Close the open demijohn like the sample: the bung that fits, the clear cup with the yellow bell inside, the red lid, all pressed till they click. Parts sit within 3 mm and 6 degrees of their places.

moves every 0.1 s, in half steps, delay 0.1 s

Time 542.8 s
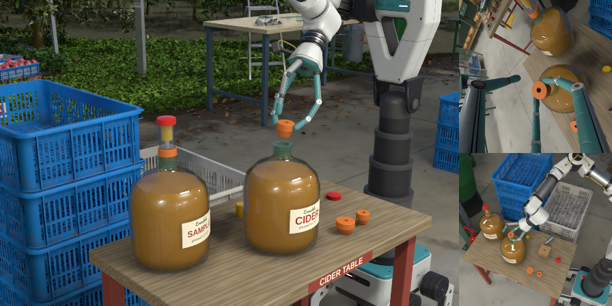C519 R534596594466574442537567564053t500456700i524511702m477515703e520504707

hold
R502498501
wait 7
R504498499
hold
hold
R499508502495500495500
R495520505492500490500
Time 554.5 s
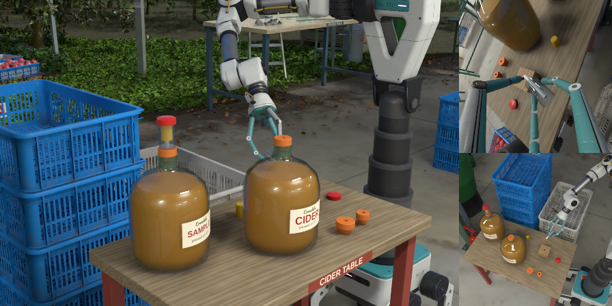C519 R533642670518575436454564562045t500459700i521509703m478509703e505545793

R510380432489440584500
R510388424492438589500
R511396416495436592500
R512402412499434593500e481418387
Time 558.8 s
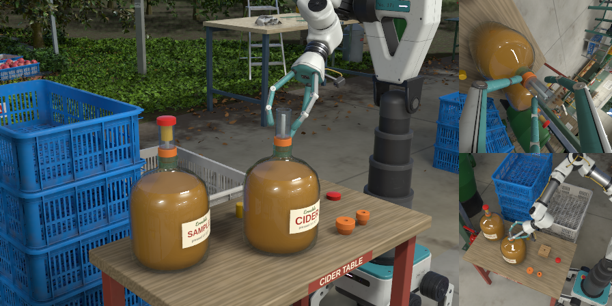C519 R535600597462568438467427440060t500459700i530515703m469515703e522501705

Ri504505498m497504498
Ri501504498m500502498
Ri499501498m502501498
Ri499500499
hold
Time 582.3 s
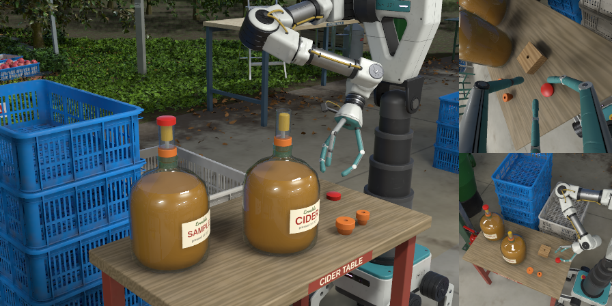C519 R576653668465576445541565564060t500464700i532518700m469518699e522555694

hold
hold
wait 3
R502498499
R502496499
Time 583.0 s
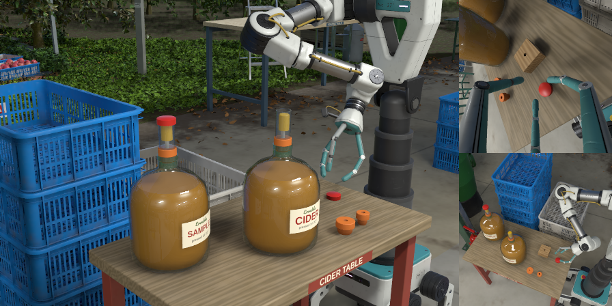C519 R576655667465576446541565564060t500464700i532518700m469518699e523558694

hold
hold
R502498499
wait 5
R505518491
R505540483
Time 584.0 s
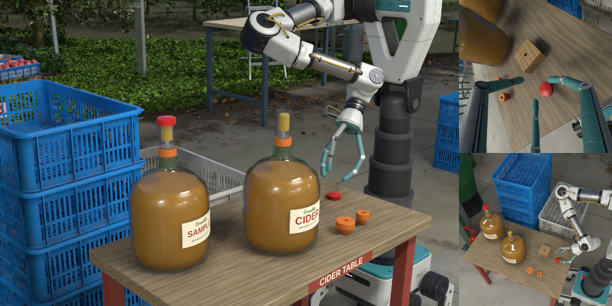C519 R576655667465576446541565564060t500464700i532518700m469518699e523557694

R506558479
R503564480e515536498
R504558485
R503548488
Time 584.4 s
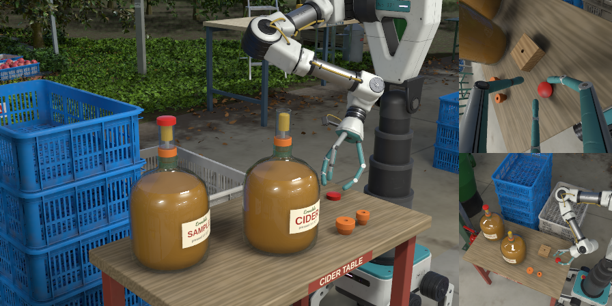C519 R576662664465576446541565564060t500464700i532518700m469518699e525562694

R502530494
hold
hold
hold
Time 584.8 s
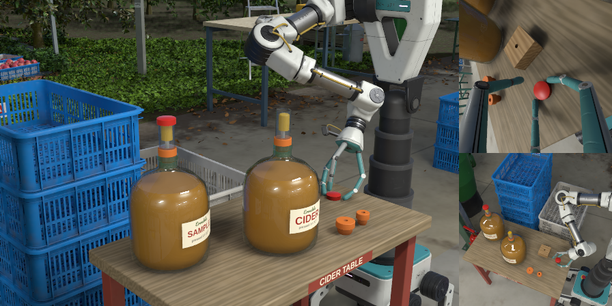C519 R576669663465576445541565564059t500464700i531517699m469517699e526565694

Ri491496500m509497500
Ri491497501m509498501
Ri494498501m506498501
Ri496500500m504500500
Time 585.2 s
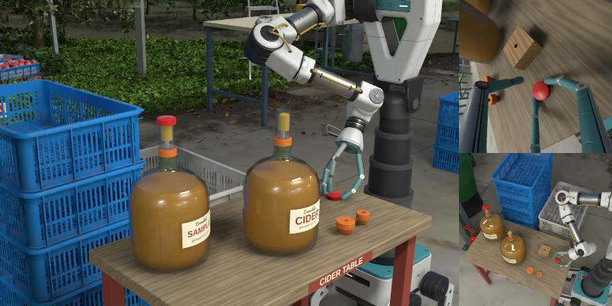C519 R576669663465576446541565564050t500464700i526514700m474514700e526566694

Rm503501500
R502500499i495500500
Ri494499500
Ri493499500
Ri494500500
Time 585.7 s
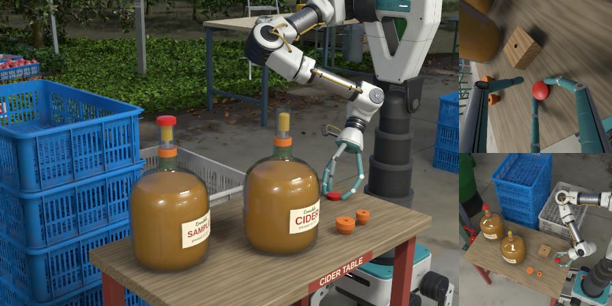C519 R576669663465576446541565564050t500464700i525513701m474514700e526566694

hold
hold
R502466499
R501430496e486450498
R496390491e478416498
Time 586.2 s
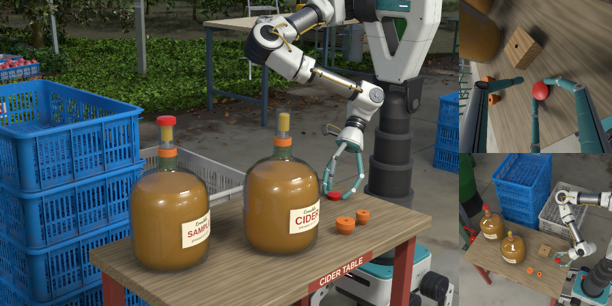C519 R576667663465576446541564564051t500464700i524514701m473515701e526565694

R492366483i494498499m505499499e475394501
R486356475i493498500e468378510
R482352468e465370522
R476354458499498502500e464364534
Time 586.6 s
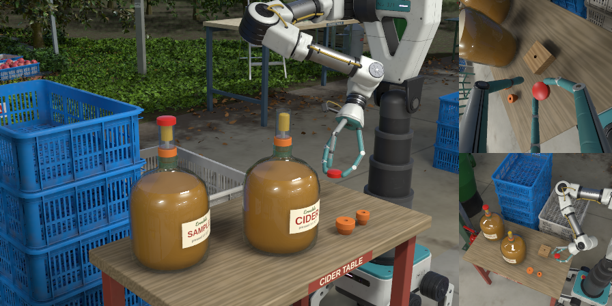C519 R575647660465577446541564564050t500464700i524513702m473515701e522551694

R472356451e467360545
R466360441
R462364436500498500500
R458370426e475382576
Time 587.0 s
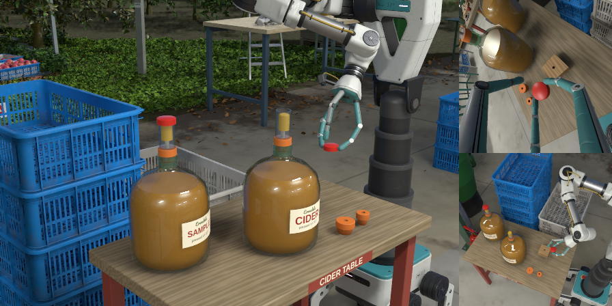C519 R570625652465576445540565565050t500464700i523513702m472515701e518530699

R451376420500498500500e478394579
R449384413e482412574
R444390408500496500500e485432570
R442396401e490446558
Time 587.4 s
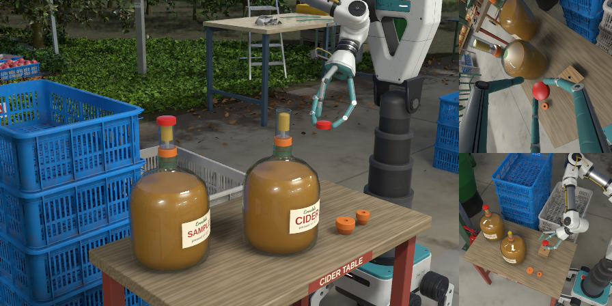C519 R562606640466577445540564565050t500464700i523513702m472515701e514512710

R437404396e494460544
R435412391e496474528
R432422386e498486514
R427432382498498501500e502496501
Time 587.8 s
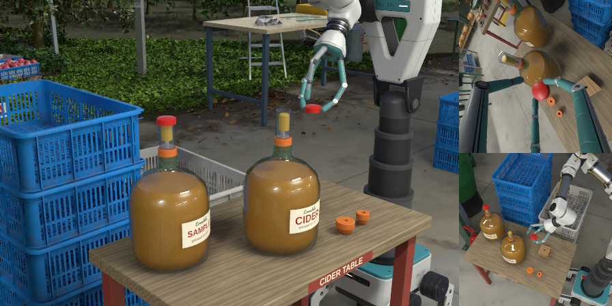C519 R552591624467577445539564566050t500464700i523513702m472515701e513505718

R425442380
R427458380
R431472388500498500500
R441488405
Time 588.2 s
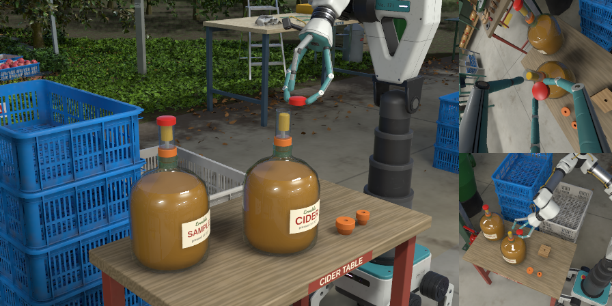C519 R540583605467577445539564566050t500464700i523513702m472515701e514504716

R454496425
R473500453
hold
R498498491498500501500
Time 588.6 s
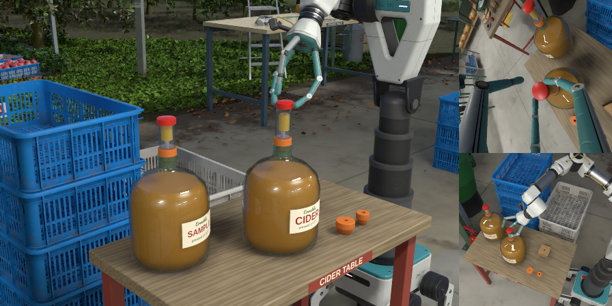C519 R532582594468577445539564567050t500464700i523513702m472515701e515509711

hold
hold
hold
hold
hold
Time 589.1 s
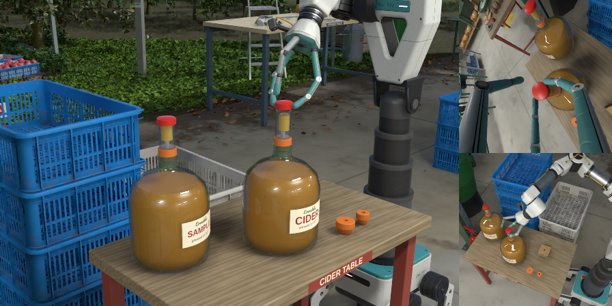C519 R532582593467576444538564566050t500464700i523513702m472515701e515509710

hold
R503500503498500501500
R503500505496500501500
R502504507
R503508505e497502503
R504514501e497502503
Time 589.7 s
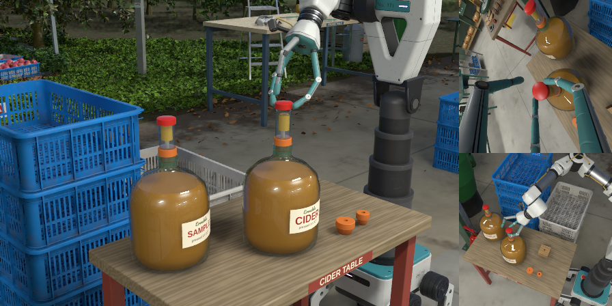C519 R532583594467575443538566565050t500464700i523513702m472515701e515509711

R504514499
R504516499
R504514501
hold
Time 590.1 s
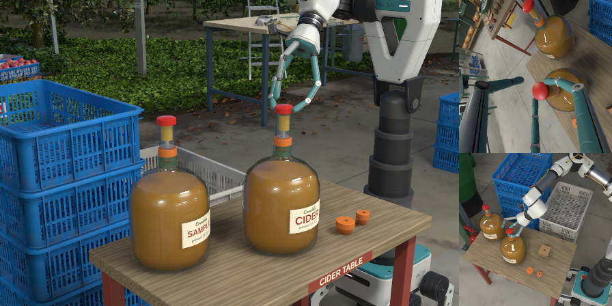C519 R532585594467575443538566565050t500464700i523513702m472515701e515509711

hold
R502500499
hold
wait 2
Rt500509500i509505500m495503500
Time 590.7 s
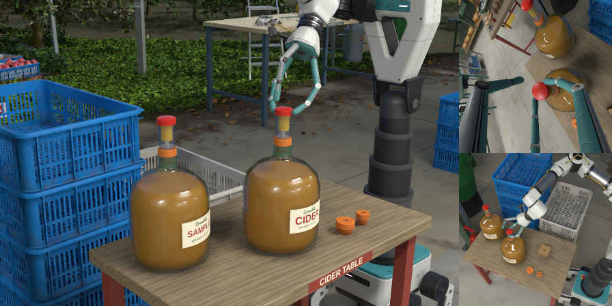C519 R532586594467575443538566565050t500464700i523513702m472515701e515510711

Rt500504502m491505500
Rt500504502i510506500m490506500
Rt500506502i506504499m496502500
Rt500508500i502501498m502499499
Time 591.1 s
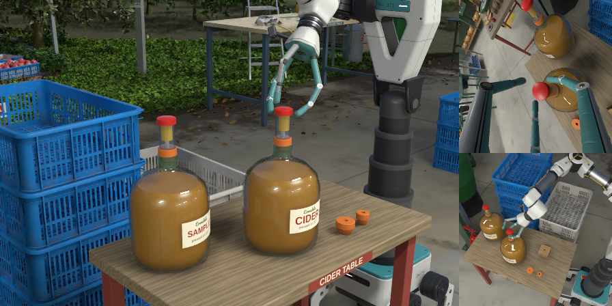C519 R532587593467575443538566565060t500469701i533519702m464520701e515510711

Rt500509500i499500498
Rt500510499
Rt500510499i499500499
Rt500510499
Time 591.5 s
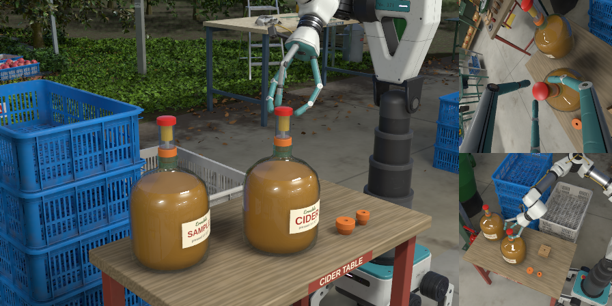C519 R532586593467575443538566565050t500482701i533519700m467519700e515510711

Rt500510499
Rt500507499
hold
hold
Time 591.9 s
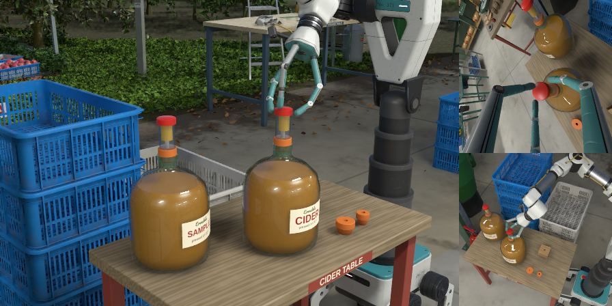C519 R532586593467575443538566565042t500494700i533519700m467519700e515510711

R513498512
R521502520
R521510522
R515522514
R507530506
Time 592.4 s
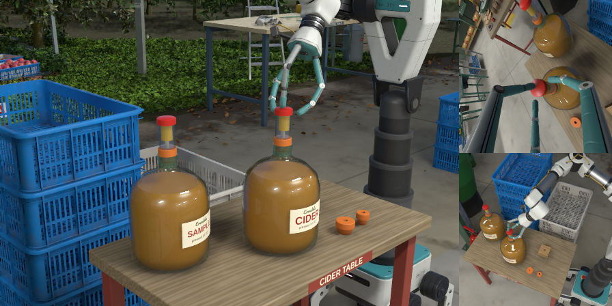C519 R534587596467575443538566565042t500494700i532519700m467519700e515510711

R504532501
R502536499t500504499
R501538496t500509498
Rt500514497
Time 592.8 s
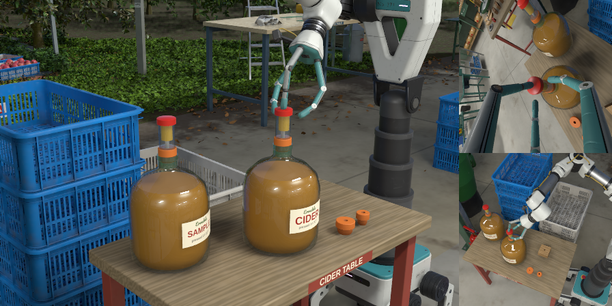C519 R535589597467574442538567564046t500488700i533519700m467519700e514511711

Rt500520496
R500524494t500521495
R499514496t500522495
R501506496t500523493
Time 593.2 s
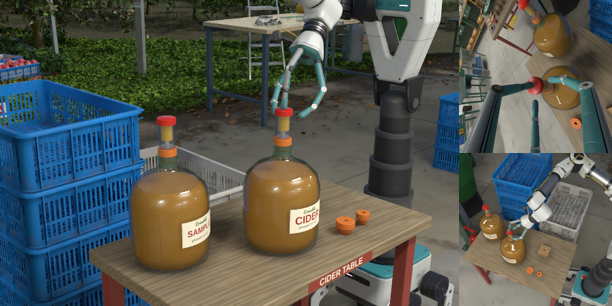C519 R535589597466573441537568563045t500490701i533519700m467519700e514511711

R502498499t500524492
R502490499t500523491
R505484504t500521491e499486510
R507484506t500514492
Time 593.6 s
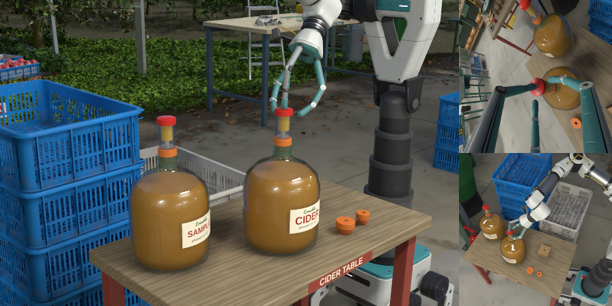C519 R534587596466574442538567564039t500499699i533519700m467519700e514511711

R505490505t500501497
Rt500481504
Rt500477508
Rt500487506
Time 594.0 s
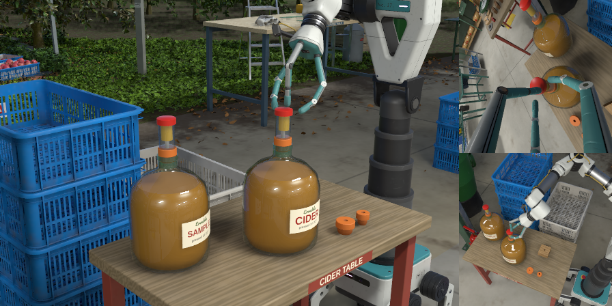C519 R534586596467575443538566565041t500504694i533519700m467519700e515509712

Rt500499502
R506494502t500483500i491495500m510495500
R511480511t500476500i496497500m505498500
R520464526t500473500i502501500m498501500
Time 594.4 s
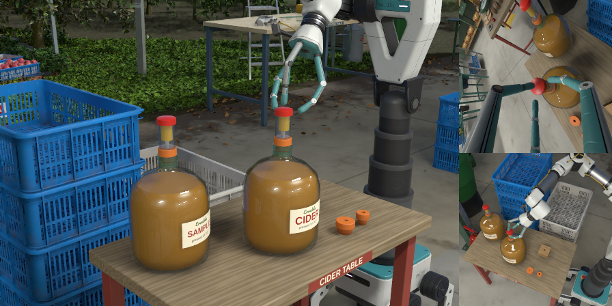C519 R534586597467575443538566565043t500488700i531518700m468518700e515509712

R533456553t500480500i511506500m489506500
R545456577t500483500i514508500m486508500
R554464590t500483500i515509500m485509500e493462548
R554470590t500484500i515509500m485509500
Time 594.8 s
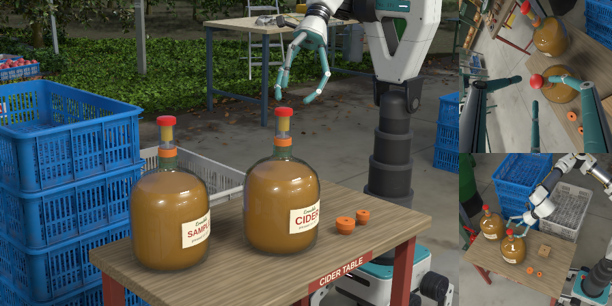C519 R538580603467575443538566565074t500456700i537521700m463521700e514505716

R548478575
R537484560
R525490538
hold
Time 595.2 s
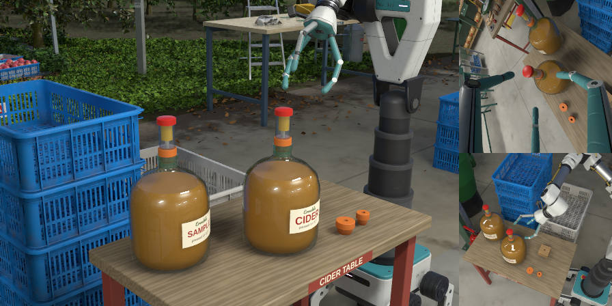C519 R545576616467575443538566565106t500440700i552530700m448530700e513500722

hold
hold
hold
hold
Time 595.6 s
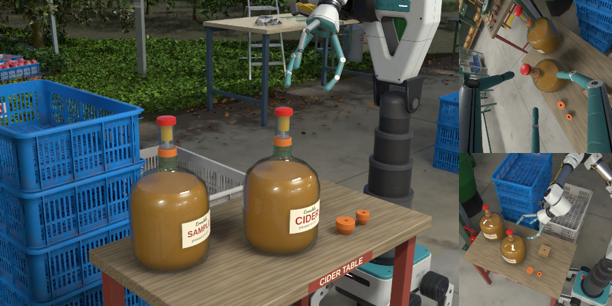C519 R547576618467575443538566565107t500440700i552530700m448530700e513499723

hold
hold
hold
hold
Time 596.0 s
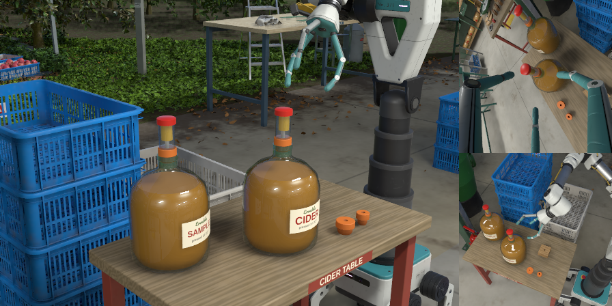C519 R547576618467575443538566565107t500440700i552530700m448530700e513499723

hold
hold
hold
hold
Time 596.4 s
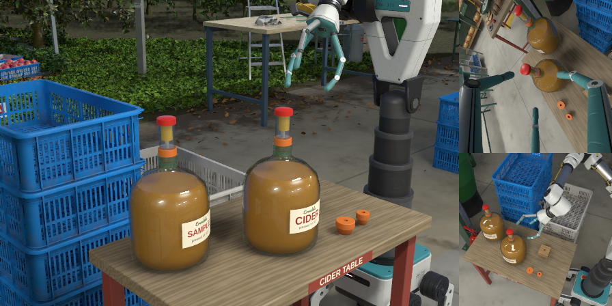C519 R547576618467575443538566565107t500440700i552530700m448530700e513499723

done
